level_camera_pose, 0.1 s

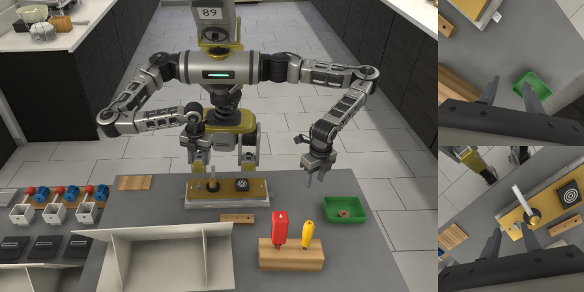R -103 795 913, 0 100 0, 93 0 -35, 40. L 297 796 794, 0 100 0, 88 0 48, 46. Base. Camera 948, -2 62 78, 100 3 0
R474699478500600500593500465040 L574699449500600500588500548046 B500500500

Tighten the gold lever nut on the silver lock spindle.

done
